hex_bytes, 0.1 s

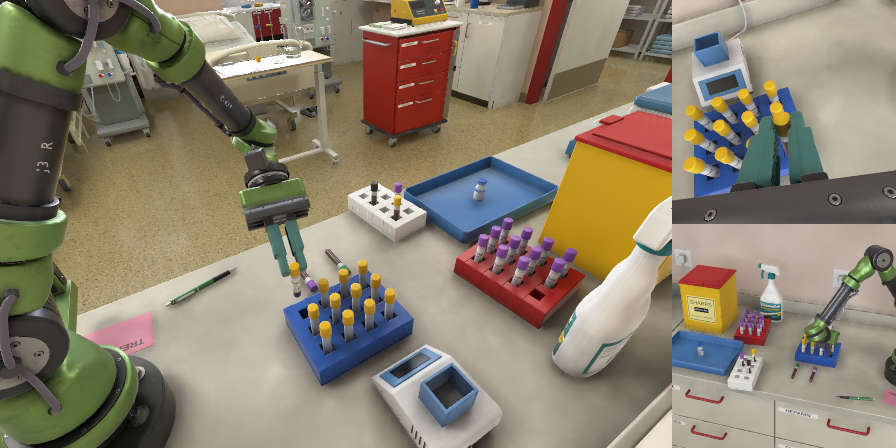R -82 348 362, 28 58 -76, -94 -1 -35, 14. Camera 477, -3 61 79, 100 5 0

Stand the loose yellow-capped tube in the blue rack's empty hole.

7FF7F38247FE8B981DE1E
